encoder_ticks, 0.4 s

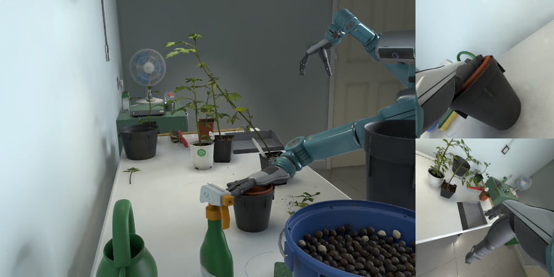R joints 153 7 -81 79 -88 100 -108, 538 13 353, 0 0 -100, 100 0 0, 96, tips 15 -12 123, 21 106 124, 4 106 125. L joints 76 112 -77 117 25 -72 111, 399 702 50, 12 42 -90, -19 -88 -44, 28, tips 56 -105 72, 27 -143 97, 4 -154 102. Torso joints 81. Camera -123 1473 484, 63 -74 -24, -77 -64 -4
3791,2131,1128,2943,1052,3190,819,96,15,-12,123,21,106,124,4,106,125,2908,3322,1172,3375,2333,1224,3310,28,56,-105,72,27,-143,97,4,-154,102,81

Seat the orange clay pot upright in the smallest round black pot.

3793,2125,1128,2934,1052,3191,815,96,15,-12,123,21,106,124,4,106,125,2903,3309,1142,3372,2300,1230,3358,31,56,-102,77,27,-143,97,4,-154,102,80
